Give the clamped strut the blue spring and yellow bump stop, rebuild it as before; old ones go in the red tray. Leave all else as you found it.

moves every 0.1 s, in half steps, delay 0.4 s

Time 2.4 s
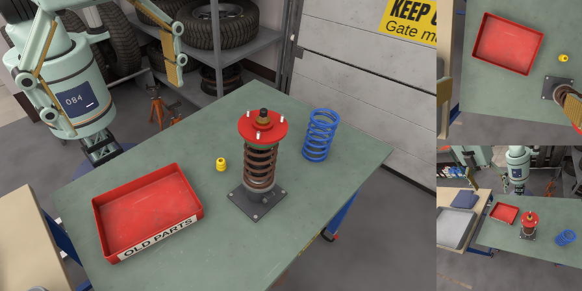C545 R463560340499600499576502565176e396412415

R564502556
R546502539
R529500525
R515500512
R506500503
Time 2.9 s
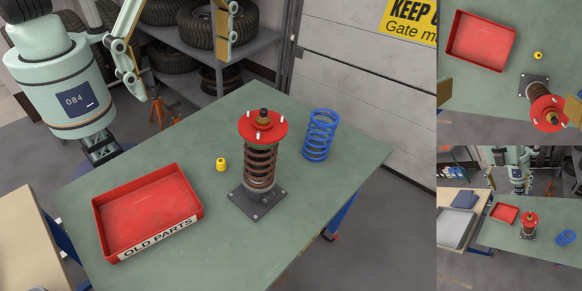C545 R484560359499600499576502565176e407413423

hold
hold
R500500500
R502492500500510500500
R506484501500520500500
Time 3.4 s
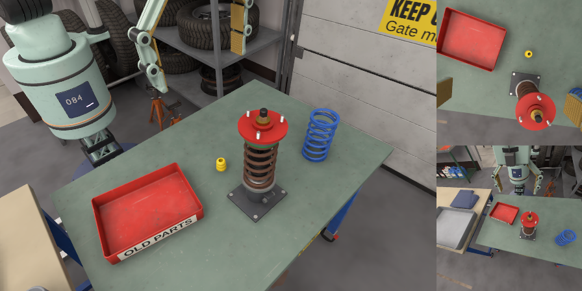C545 R488560362500600500576500566176e408414424

R514486500500528500500
R522494499500532500460
R530500497500534500460
R534506498500534500460
R537512496500534500460
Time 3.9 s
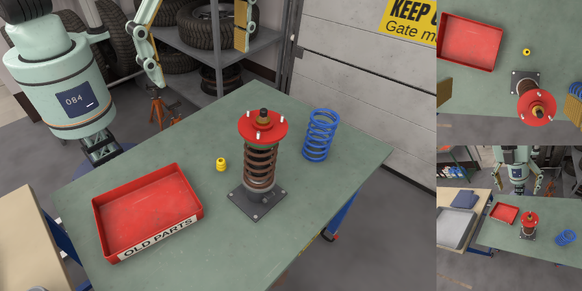C545 R490557362500600500584500555176e408413424

R537514496500534498460
R539516496500534498460
R541520497500534498460
R541522497500534498460
R539522496498532498460
